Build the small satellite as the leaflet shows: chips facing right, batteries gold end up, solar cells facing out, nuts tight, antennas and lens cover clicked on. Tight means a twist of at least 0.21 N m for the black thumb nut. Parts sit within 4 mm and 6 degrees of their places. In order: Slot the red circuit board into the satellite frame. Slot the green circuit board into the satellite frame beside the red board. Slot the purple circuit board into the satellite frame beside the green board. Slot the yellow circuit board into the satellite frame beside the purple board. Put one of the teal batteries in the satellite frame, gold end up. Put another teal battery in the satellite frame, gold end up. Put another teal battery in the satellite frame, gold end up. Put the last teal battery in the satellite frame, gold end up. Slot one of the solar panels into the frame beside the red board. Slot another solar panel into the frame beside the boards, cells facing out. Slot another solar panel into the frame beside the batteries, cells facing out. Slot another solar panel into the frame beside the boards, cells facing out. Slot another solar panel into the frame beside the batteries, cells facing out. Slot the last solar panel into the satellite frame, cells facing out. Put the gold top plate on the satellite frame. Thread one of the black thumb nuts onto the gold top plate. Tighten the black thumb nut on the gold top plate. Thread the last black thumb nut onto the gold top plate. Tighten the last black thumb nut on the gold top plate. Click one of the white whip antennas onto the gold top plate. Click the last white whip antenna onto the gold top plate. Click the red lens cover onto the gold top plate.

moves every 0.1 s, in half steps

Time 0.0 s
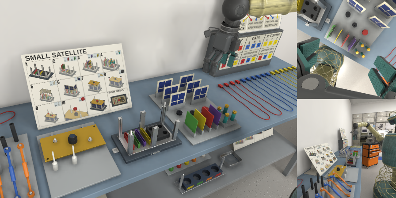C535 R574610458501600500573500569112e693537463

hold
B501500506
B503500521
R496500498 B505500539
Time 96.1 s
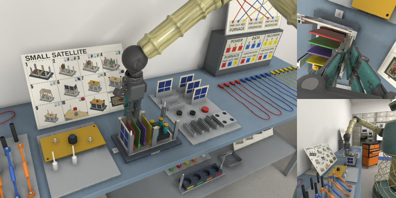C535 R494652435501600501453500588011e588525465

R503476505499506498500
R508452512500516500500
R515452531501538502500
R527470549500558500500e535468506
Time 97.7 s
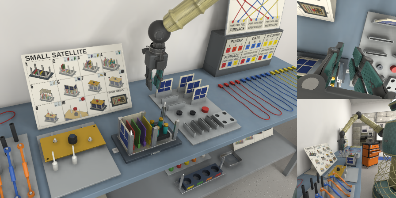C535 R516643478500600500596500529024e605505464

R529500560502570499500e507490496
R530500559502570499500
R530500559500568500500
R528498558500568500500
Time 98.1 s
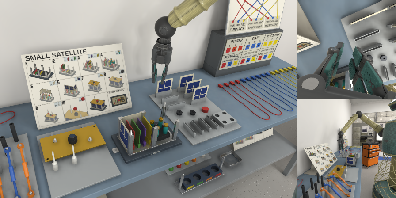C535 R523643492500600500597500475024e607503463

R528500558502570499500e496494493
R529502560502570499500e497498495
R530506559500568500500
R528508556501564502500
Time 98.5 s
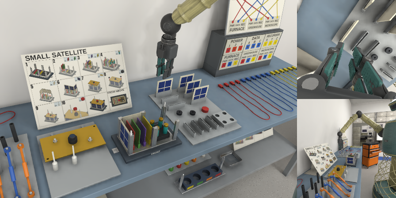C535 R529643503500600500575499434024e606503462

R522514545500552500500
R515518531500538500500
R507512515502520499500
hold
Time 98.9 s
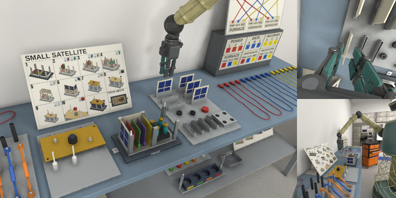C535 R533647513500600500547499412024e603505462

R501498497
hold
R500504500
R499520498
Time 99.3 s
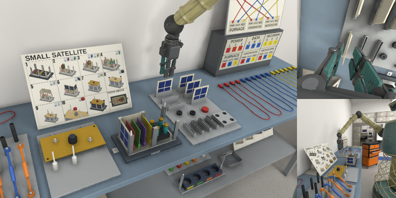C535 R533647512500600500547500412024e603505462

R498538497e491520513
R500544496
R501536497501498502476
R501520497
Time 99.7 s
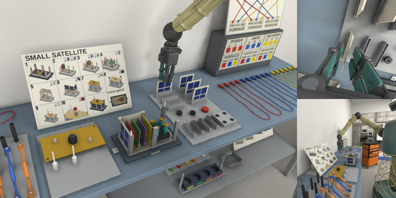C535 R533654512500600500547500412024e600509464

hold
R499498498
hold
hold
hold
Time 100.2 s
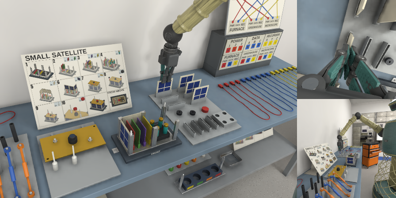C535 R533656512500600500547500412002e600510464

hold
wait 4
R500494500
R500478500
R499458498
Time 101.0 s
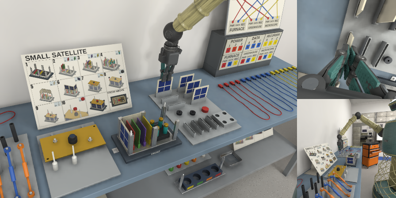C535 R533653512500600500547500412002e601509464

R501442497
R499430498e526462486
R499414498e534458483
R501400497499498498500e537452476
